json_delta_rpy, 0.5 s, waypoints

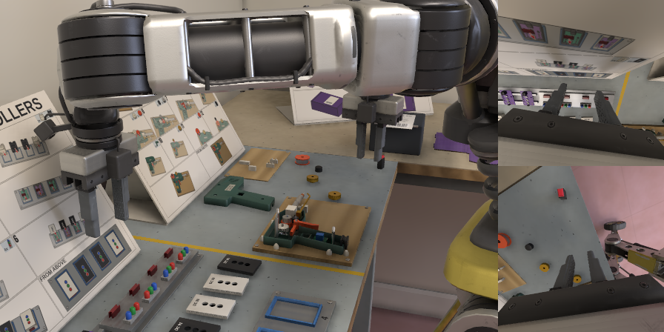R 309 -275 72, 0 1 -100, -100 -9 0, 25. L 475 278 100, 0 0 -100, 11 -99 0, 52. Base. Camera -163 810 495, 54 -76 -36, -82 -58 -1

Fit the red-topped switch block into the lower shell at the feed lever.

{"right": {"position": {"x": 16.5, "y": -102.0, "z": -16.6}, "rotation": {"roll": -0.2, "pitch": -0.2, "yaw": -5.2}}, "left": {"position": {"x": 0.0, "y": 0.0, "z": 0.3}}, "base": {"forward": -0.2, "left": 0.0, "turn_left": 0.0}}
